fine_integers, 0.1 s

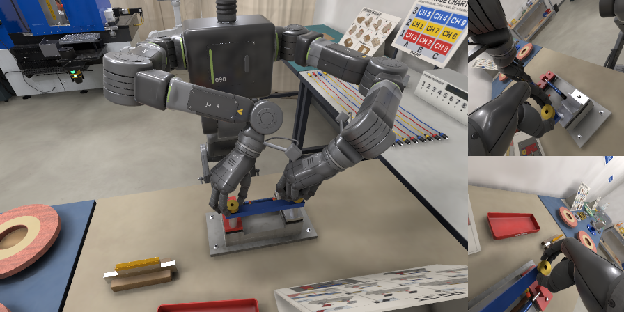R 499 -75 163, 0 -1 -100, 48 -88 0, 27, tips 16 27 124, 24 69 125, 6 69 125, -10 40 66, -21 39 60. L 499 86 163, -1 0 -100, 27 96 0, 26, tips 15 -27 124, 24 -67 125, 6 -68 125, -10 -40 65, -21 -39 59. Base. Camera 895 -127 638, -77 11 -63, 17 98 -3
49919,-7506,16264,30393,7706,-99,2666,1571,2720,12430,2362,6862,12539,614,6910,12542,-996,4043,6598,-2109,3932,5958,49877,8570,16291,-4288,-31048,2,2563,1472,-2662,12359,2397,-6694,12494,638,-6756,12501,-975,-4025,6494,-2136,-3910,5858,0,0,0

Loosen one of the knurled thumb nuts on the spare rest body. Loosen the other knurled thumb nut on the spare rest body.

49906,-7522,16270,28066,14133,-57,1048,1571,4020,12030,2262,5962,12339,617,6046,12255,-996,4043,6312,-2105,3931,5674,49880,8638,16286,2539,-31320,17,1063,1672,-3962,12059,2297,-5994,12394,638,-6056,12301,-975,-4025,6194,-2051,-3907,5630,2,3,0
